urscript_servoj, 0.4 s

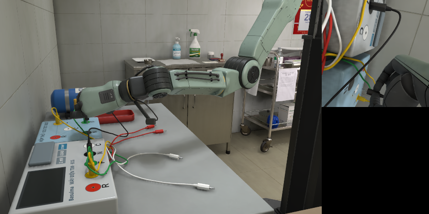R joints -27 33 65 -59 -53 -8, 819 154 119, 45 -78 -43, 87 49 3, 0, tips 23 42 128, 25 67 131, 8 54 76, -13 51 68. Torso joints 632. Base. Camera 716 999 385, -15 -95 -29, -99 15 0
servoj([-0.4626, 0.5680, 1.1393, -1.0320, -0.9307, -0.1427])
rq_move(255)
set_thumb([0.023, 0.042, 0.128])
set_index([0.025, 0.067, 0.131])
set_middle([0.008, 0.054, 0.076])
set_ring([-0.013, 0.051, 0.068])
set_torso([0.632])
set_base([0.000, 0.000, 0.0000])

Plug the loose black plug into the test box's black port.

servoj([-0.4592, 0.5769, 1.0780, -1.0687, -0.8870, -0.0900])
set_thumb([0.025, 0.056, 0.121])
set_index([0.028, 0.053, 0.122])
set_ring([-0.013, 0.052, 0.068])
set_base([0.000, 0.000, 0.0001])
